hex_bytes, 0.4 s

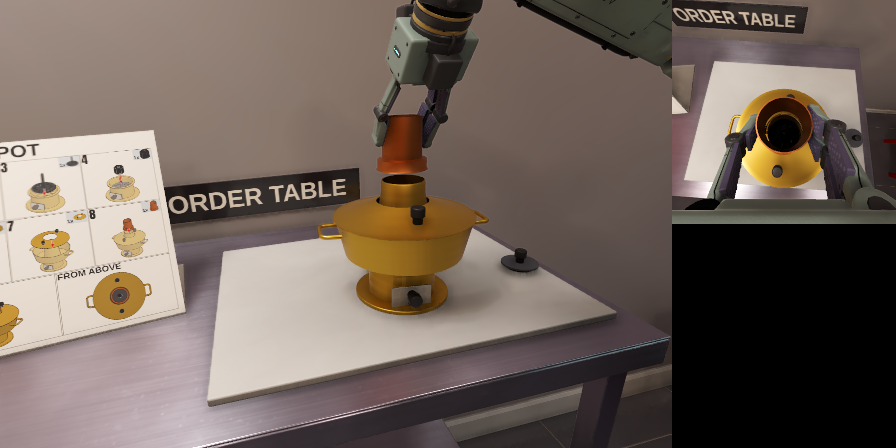R 92 63 547, -17 82 55, 96 0 30, 57. Camera 333, -2 34 94, 100 5 0

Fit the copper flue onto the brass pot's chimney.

7EF7FC8257FF7F87F19B5
